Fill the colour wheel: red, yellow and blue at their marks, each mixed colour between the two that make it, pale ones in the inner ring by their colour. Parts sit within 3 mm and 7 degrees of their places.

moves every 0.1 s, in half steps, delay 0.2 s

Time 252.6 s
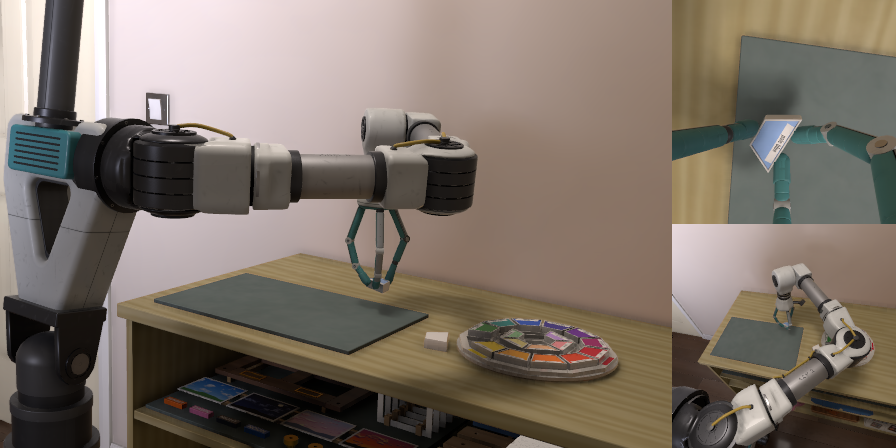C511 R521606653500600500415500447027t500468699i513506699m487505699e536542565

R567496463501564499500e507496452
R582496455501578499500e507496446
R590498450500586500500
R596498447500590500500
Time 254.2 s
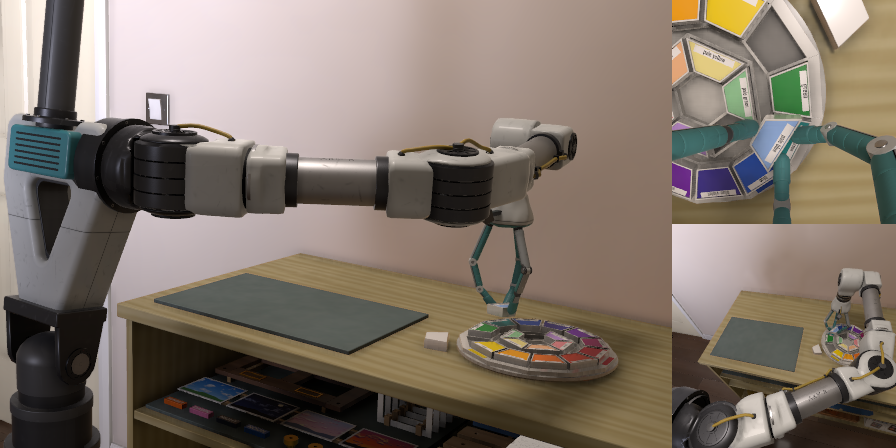C511 R581607622500600500478500598027t500468699i513506699m487505699e538541543

R537510478501538499500
R519506488
R506502494500508497500
hold
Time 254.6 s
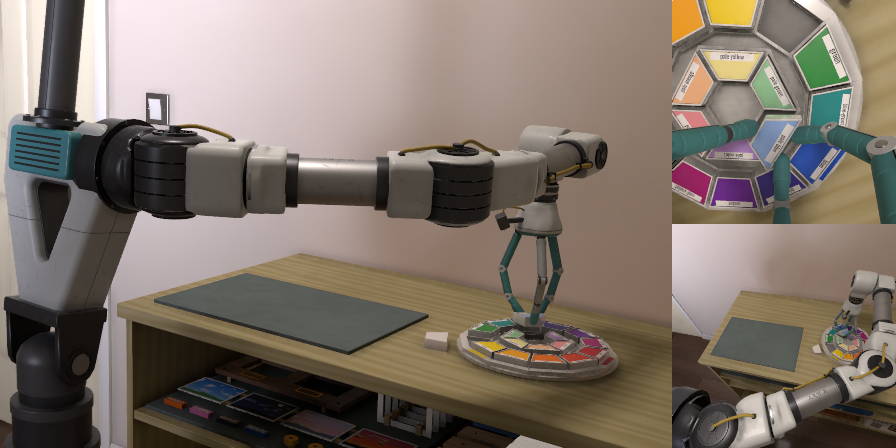C511 R589609618500600500504500600027t500468699i513506699m487505699e538542543

hold
R496496501500500500500
hold
hold
hold
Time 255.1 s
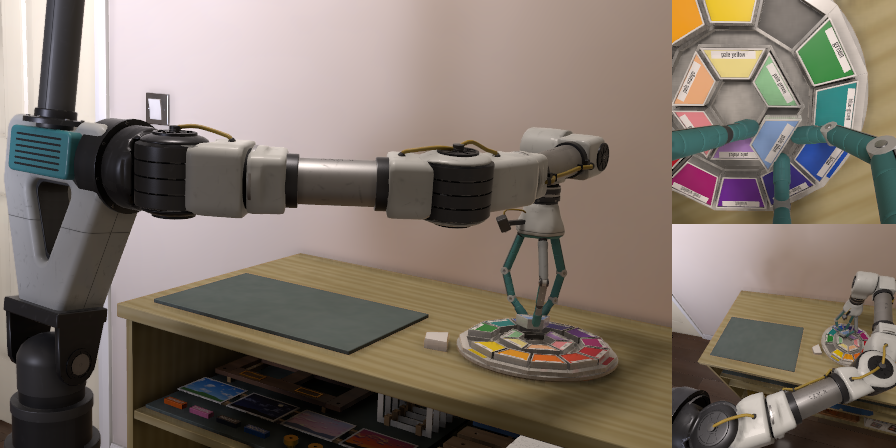C511 R590610617501600500506500600027t500468699i513506699m487505699e538542543

hold
R496504498
R496512498
R496522498
R497526500
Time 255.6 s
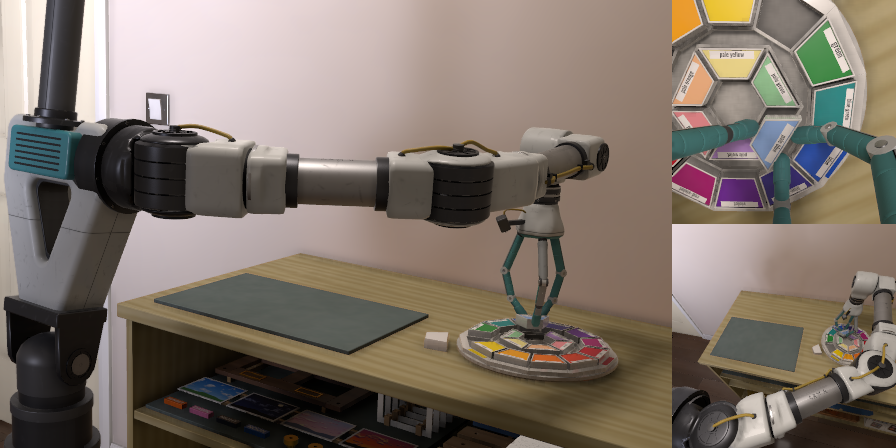C511 R589610617501600500506500600027t500468699i513506699m487505699e538542543

R497526500
R497520500
hold
R496502498
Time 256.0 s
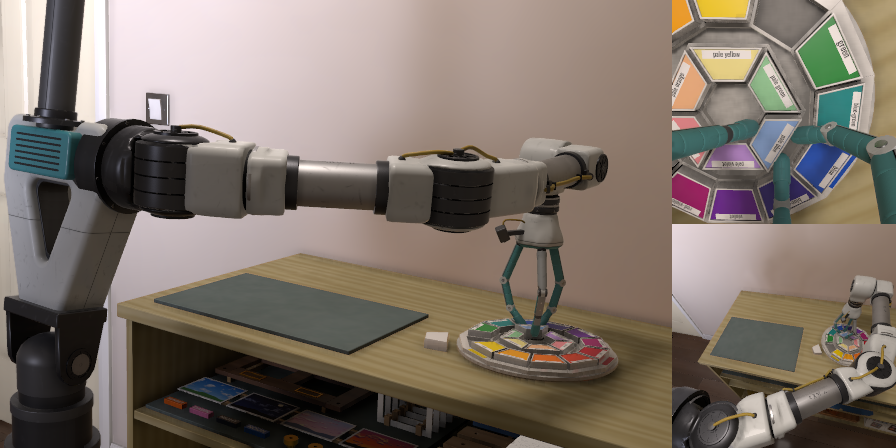C511 R589615617501600500506500600027t500468699i513506699m487505699e538544543

hold
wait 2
Rt500497500i505503500m495503500
Rt500495500i504502499m496502499
Rt500494500
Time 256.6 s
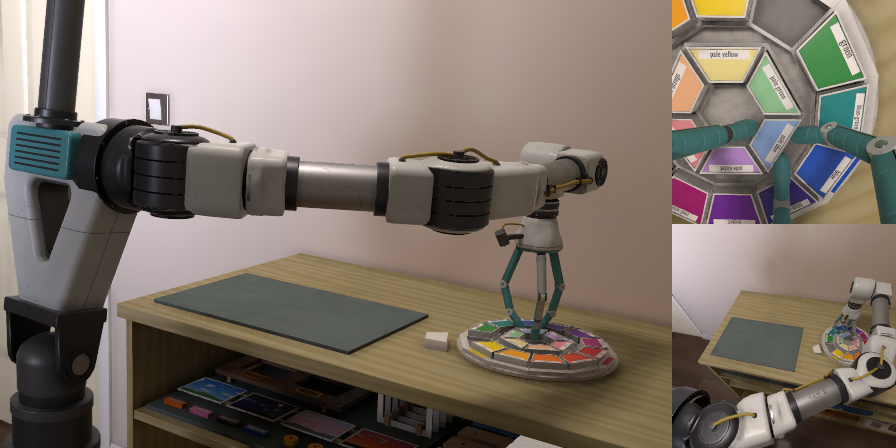C511 R589616617501600500506500600027t500468699i513506699m487505699e538544543

Rt500497500i504503500m496503500
Ri503503501m497503501
Rm499503501
hold
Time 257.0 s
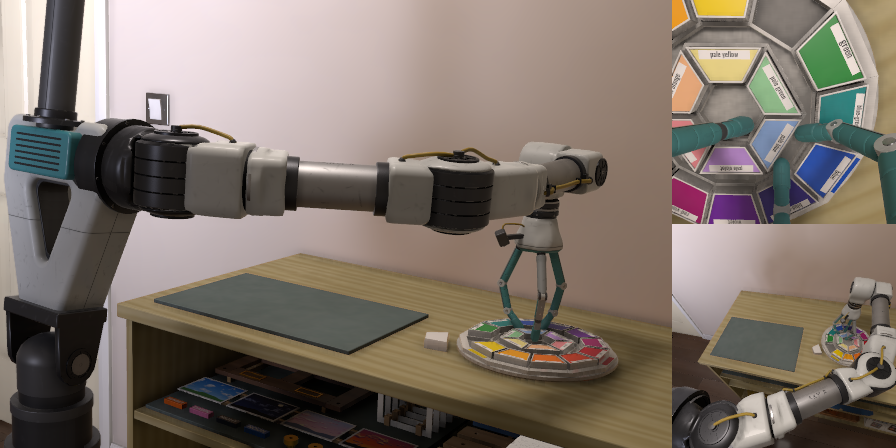C511 R589616617501600500506500600040t500463699i519509699m481509699e538544543

hold
R497498500i500502501
Ri499503501
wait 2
R497494500i501502500
R496490498i503502500
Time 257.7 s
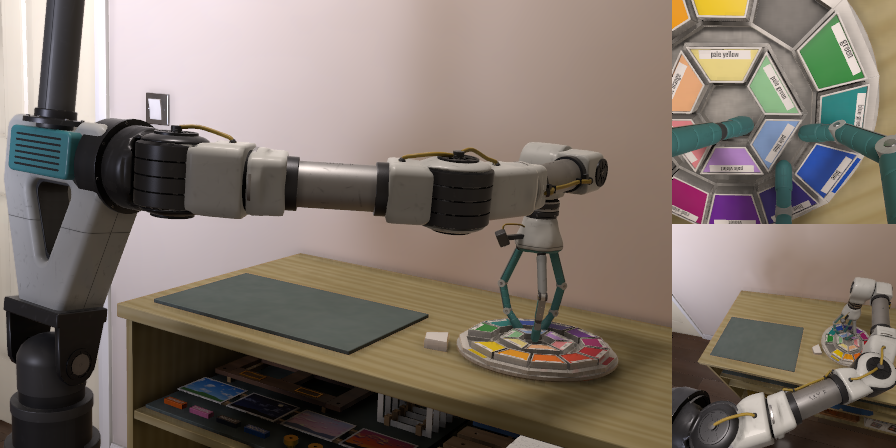C511 R589616617501600500506500600040t500463699i518511700m481510699e538544543

R497482497
R496476498i504501499m499500500
R496476498i504499499
R497478500i501498500
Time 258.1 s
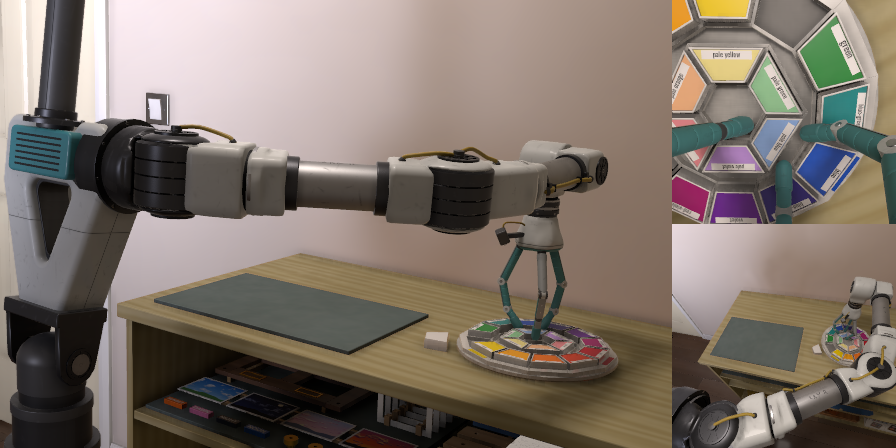C511 R589615617501600500506500600042t500463699i520512700m481511700e538544543

R496480498500498500500i498499500
R492480497499494501500i497500501
R477478497500480503500m500501500
R462478492500464503500
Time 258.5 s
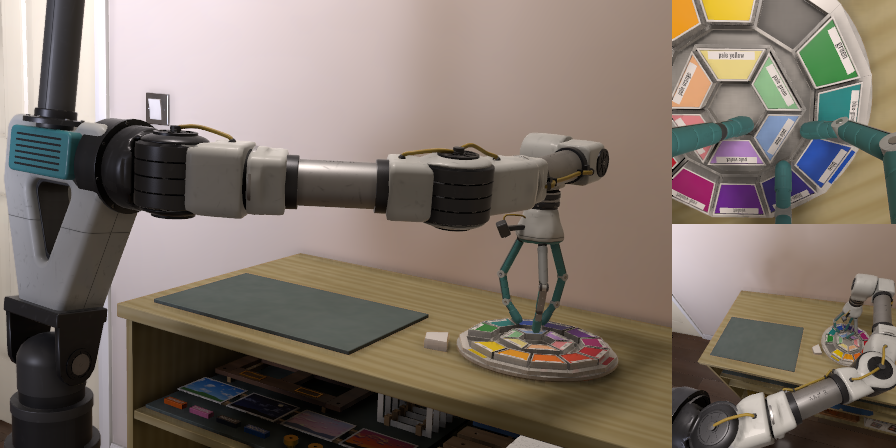C511 R589612617501600500506500600042t500463699i521511699m481510700e538543543

R442482489503442503500t500499500
R427488484503426503500
R414494480503414506500
R409498480503406506500
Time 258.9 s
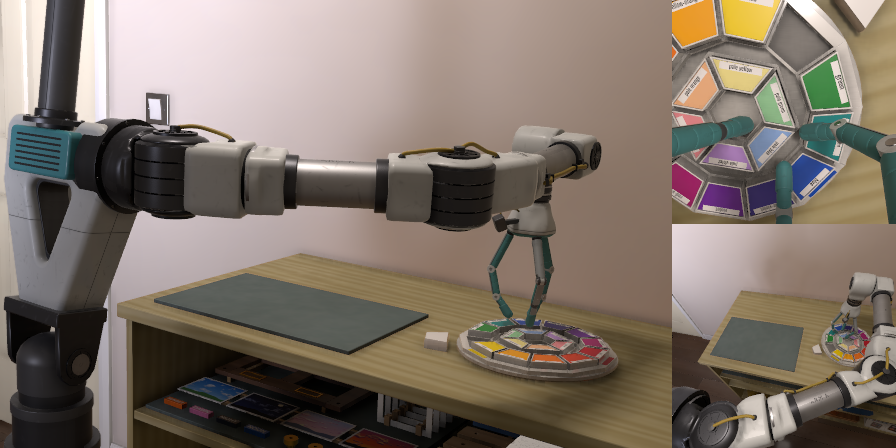C511 R583609616499600501483499599042t500462699i520511700m481511700e537542540

R404498481503404506500
R404498481506404506500e491500453
R407500481506406506500
R410504481507410504500
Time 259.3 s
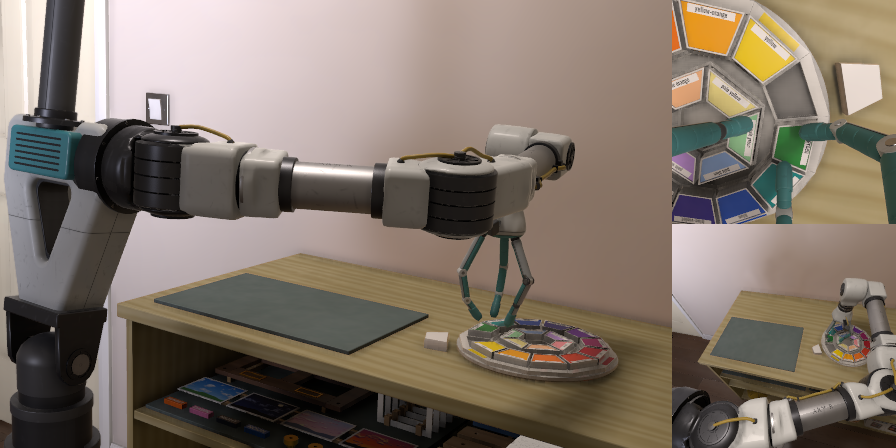C511 R568609613496600501435497576043t500462699i520511700m481511700e536543531

R423510483507422504500
R438512487504438504500
R461510491503460503500
R477506497501478501500
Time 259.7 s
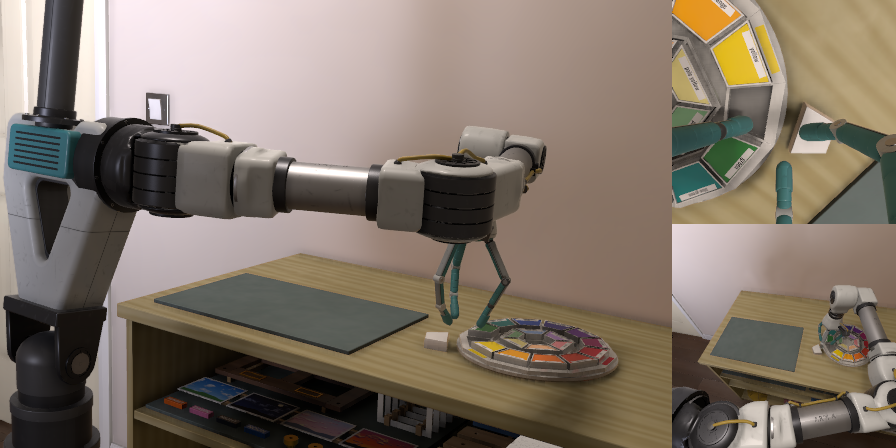C511 R554610610493600502407493536043t500462699i520511700m481511700e535543523

hold
hold
hold
Rt500506501i506503500m494503500
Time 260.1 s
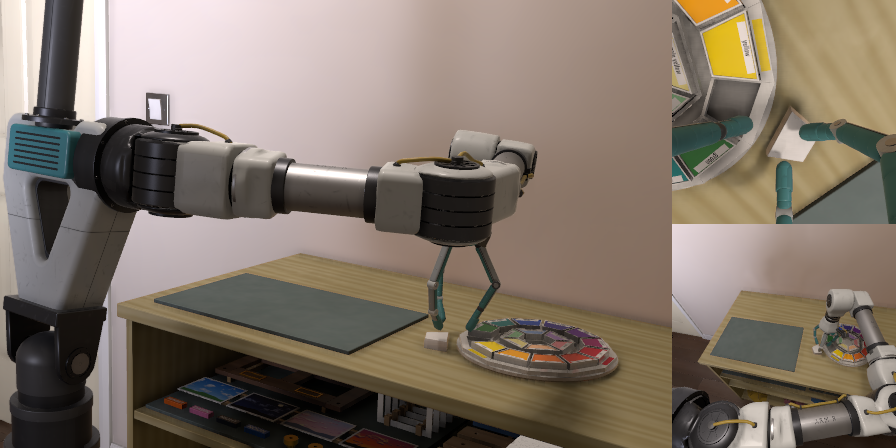C511 R551611609492600502403492523043t500462699i520511700m481511700e534544521

Rt500504501
Rt500505501i506504500m494504500
Rt500506501i506504500m494504500
Rt500506500i506504500m493504500
Rt500507500i506504500m493504500
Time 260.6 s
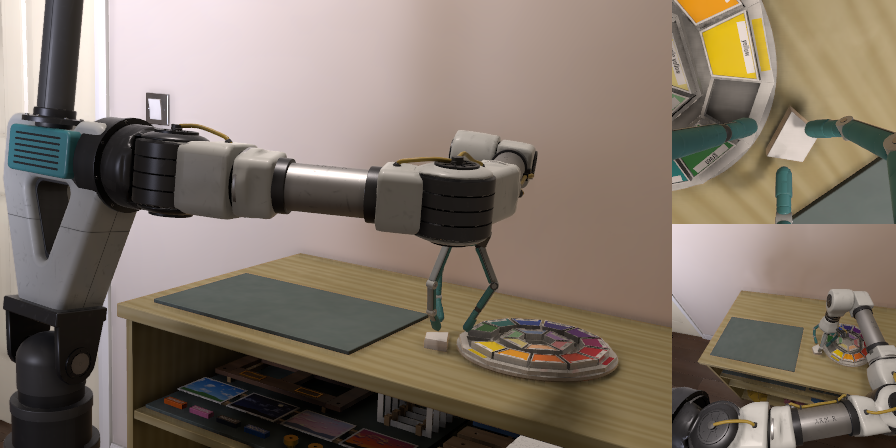C511 R551611609492600502403492523048t500467700i525514700m475514700e534544521

Rt500507500i506503500m494503500
Rt500507500m497502500
Rt500507499
Rt500507499
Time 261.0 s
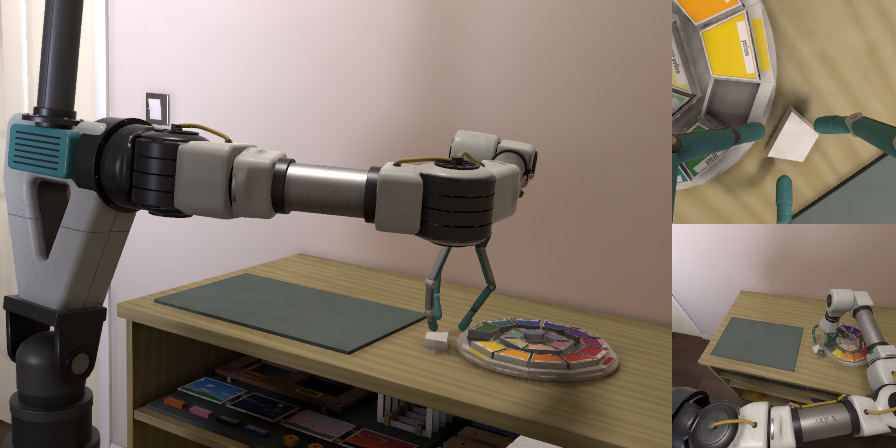C511 R551611609492600502403492523054t500476700i533519700m467519700e534544521

hold
Rt500502500
hold
hold
